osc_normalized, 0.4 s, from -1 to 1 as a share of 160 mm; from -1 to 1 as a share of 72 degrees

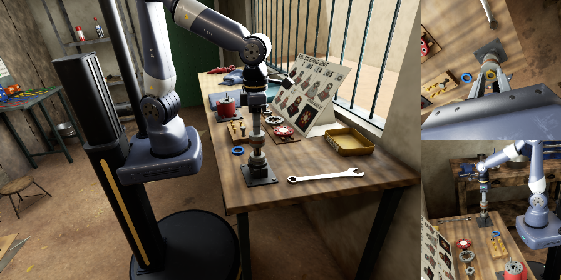R 357 -171 179, -1 0 -100, -22 -98 0, 28. Base. Camera 194 -766 491, 3 87 -48, 99 -10 -12

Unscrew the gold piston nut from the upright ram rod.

[-0.003, -0.003, -0.002, 0.000, 0.000, -0.004, 0.99, 0.000, 0.000, 0.000]
